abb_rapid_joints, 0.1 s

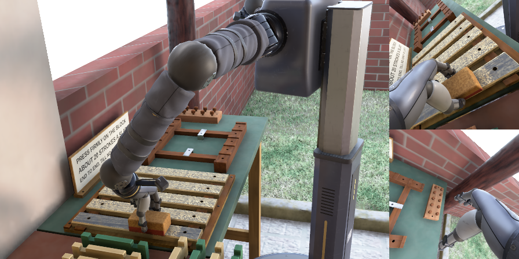R joints 45 70 -36 144 56 -91 61, 407 -253 285, 0 0 -100, 100 0 0, 96, tips 15 -12 123, 21 106 124, 4 106 125, -13 107 122, -28 104 102. L joints 57 100 -111 91 151 -50 -128, 223 512 40, 0 0 -100, -28 96 0, 48, tips 16 -14 124, 24 -77 125, 7 -77 125, -10 -43 56, -22 -42 51. Torso joints 774. Base. Camera -422 1212 691, 52 -76 -39, -83 -55 -5
T_ROB_R: MoveAbsJ [44.5,69.7,-36.1,143.7,55.9,-91.0,61.4], vmax, fine, tool0;
T_ROB_R: g_MoveTo 96.0;
T_ROB_R: Set_thumb [14.9,-12.1,123.1];
T_ROB_R: Set_index [21.1,105.7,124.2];
T_ROB_R: Set_middle [3.9,106.3,125.3];
T_ROB_R: Set_ring [-12.5,106.7,121.6];
T_ROB_R: Set_little [-28.2,104.4,102.2];
T_ROB_L: MoveAbsJ [57.1,100.1,-111.1,90.9,150.7,-49.6,-128.1], vmax, fine, tool0;
T_ROB_L: g_MoveTo 47.8;
T_ROB_L: Set_thumb [15.9,-14.2,124.0];
T_ROB_L: Set_index [24.1,-77.0,125.2];
T_ROB_L: Set_middle [7.4,-76.9,124.6];
T_ROB_L: Set_ring [-9.9,-43.4,55.7];
T_ROB_L: Set_little [-21.8,-42.0,50.8];
Set_torso [774.5];
Set_base [0.0,0.0,0.0];

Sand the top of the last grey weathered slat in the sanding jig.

T_ROB_R: MoveAbsJ [45.2,68.8,-36.3,143.6,56.0,-92.0,61.3], vmax, fine, tool0;
T_ROB_L: MoveAbsJ [59.0,86.1,-104.8,72.4,149.8,-58.1,-122.0], vmax, fine, tool0;
T_ROB_L: g_MoveTo 32.4;
T_ROB_L: Set_thumb [18.9,-59.2,109.0];
T_ROB_L: Set_index [21.7,-55.1,120.1];
T_ROB_L: Set_middle [5.9,-55.1,117.8];
T_ROB_L: Set_ring [-10.0,-42.7,55.9];
T_ROB_L: Set_little [-21.4,-41.6,51.2];
Set_torso [773.1];
Set_base [0.2,0.0,0.0];
